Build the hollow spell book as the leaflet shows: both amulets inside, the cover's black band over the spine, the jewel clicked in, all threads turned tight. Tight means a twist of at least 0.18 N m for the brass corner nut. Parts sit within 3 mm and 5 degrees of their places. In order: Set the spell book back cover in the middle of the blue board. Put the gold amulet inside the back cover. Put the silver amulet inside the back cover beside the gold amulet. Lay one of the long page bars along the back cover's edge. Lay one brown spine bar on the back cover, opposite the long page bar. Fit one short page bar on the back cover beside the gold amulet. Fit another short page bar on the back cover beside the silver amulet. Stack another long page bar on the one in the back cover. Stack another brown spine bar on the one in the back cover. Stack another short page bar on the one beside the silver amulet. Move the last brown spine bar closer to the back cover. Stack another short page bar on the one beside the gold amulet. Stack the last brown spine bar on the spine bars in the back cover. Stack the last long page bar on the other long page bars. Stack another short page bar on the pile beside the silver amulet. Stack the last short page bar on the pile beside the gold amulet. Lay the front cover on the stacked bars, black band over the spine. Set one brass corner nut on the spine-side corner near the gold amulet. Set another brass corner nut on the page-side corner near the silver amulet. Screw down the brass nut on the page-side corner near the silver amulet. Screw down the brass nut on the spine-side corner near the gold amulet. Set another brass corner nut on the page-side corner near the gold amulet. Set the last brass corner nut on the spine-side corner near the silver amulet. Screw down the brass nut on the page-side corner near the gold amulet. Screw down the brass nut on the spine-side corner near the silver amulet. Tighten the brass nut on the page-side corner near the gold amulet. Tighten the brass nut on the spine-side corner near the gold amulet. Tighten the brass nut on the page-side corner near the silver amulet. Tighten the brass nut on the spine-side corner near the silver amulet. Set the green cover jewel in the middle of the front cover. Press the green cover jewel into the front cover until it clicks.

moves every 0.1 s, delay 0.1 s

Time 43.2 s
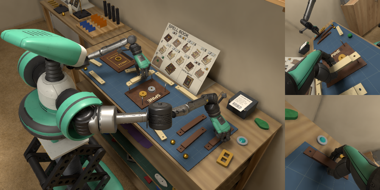C545 R603764440500600500563500423028t515525624i524568626m506569626r490540566l479539560e521691410 L501745536500600499439501579021t515472624i524436625m506436625r490458558l478460553e412724545

Rt500501500i500498500m500499500 L499501501
Rt501506499i499497499m500498499r500500498l500500498
Rr500500497 L500501500
Rt501507499i500496499m500497499r500500497l501500497 L500501499
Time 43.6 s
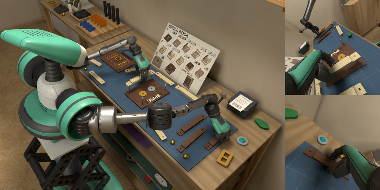C545 R603764440500600500563500423026t515526624i524566625m506567626r490540565l479539559e521692410 L501746536500600499439501579022t514472624i524436625m506436625r490458558l478460553e412724545

Rr500500497 L501501498
R500500500t500506499m500497499r500500497l501501498
Rm500497499l500500498 L501500500
L500500501
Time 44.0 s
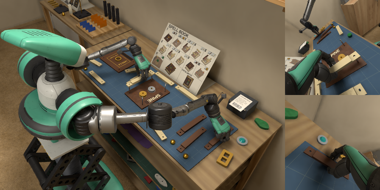C545 R603764440500600500563500423024t515527624i524566625m506566625r490540561l479540556e521692410 L501746535500600499439501579022t514473624i523436625m506436625r490458558l478460553e412724545

Rr500501498l500501498 L500500501
L500501501
L500502500
L499502500
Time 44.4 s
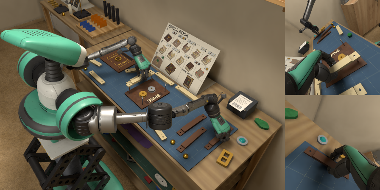C545 R603764440500600500563500423023t515527624i524565625m506566625r490541559l479541554e521692410 L502747536500600499439501579021t515472624i524436625m506436625r490458558l478460553e412724545

hold
L500500500
hold
hold
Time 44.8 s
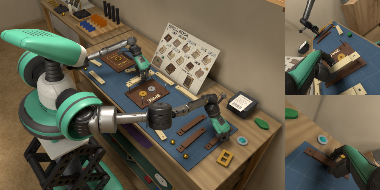C545 R603764440500600500563500423023t515528624i524565625m506566625r490541559l479541553e521692410 L501747536500600499439501579021t514472624i524436625m506436625r490458558l478460553e412724545

hold
L500507500t501491498i499504499m500504499
L500515500t501489497i499505498m500505498r500500499l500499499
L499522500500500501500t501488497i499506498m500506498r499499498
L499524500l500499498
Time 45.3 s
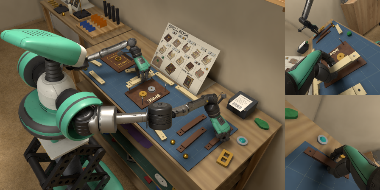C545 R603764440500600500563500423023t515528624i524565625m506566625r490541559l479541553e521692410 L501750536500600499439501579021t515472624i523436625m506436625r490458558l478459553e411726544

L499527500
L499524501t501493498i500503499m500503499r500500499
L499515501t500505501i500497501m500497501r501500500l500500501
L497515502t499509502i500495501m500495501r500500501
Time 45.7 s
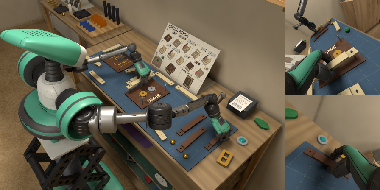C545 R603764440500600500563500423023t515528624i524565625m506566625r490541559l479541553e521692410 L502758535500600499439501579006t516462622i523441624m506442623r489457556l478458551e410729543

Lt499509502i500495501m500495501
R501501502 L497514503t499507501i500496501m500496501
Lt500505500i500496500m500496500
Lt500505500i500495500m500494500r500501502l501500501
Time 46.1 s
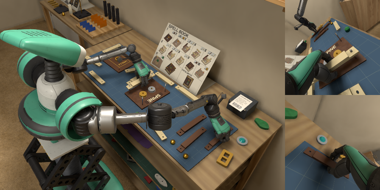C545 R602764440500600500563500423023t515528624i524565625m506566625r490541559l479541553e521692410 L502759535502600500439502580021t514472624i523436625m506436624r490457556l478458552e409729543

Li501495500r501504505l501502503
Lm500496501r500501507l500501502
Lr500501507l501502504
Lt501501500i500499500r500501507l501502503
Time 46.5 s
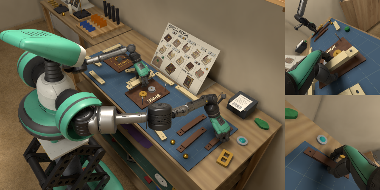C545 R602764440500600500563500423023t515528624i524565625m506566625r490541559l479541553e521692410 L502759536503600500439502580032t514477624i523430625m506430625r490460559l478460554e409729543

Rt502505499r499501499 Lr500499509l501501503
Lr500498510
Li500499500r500498508l500499503
L501505501i500500501r500500502l500500502
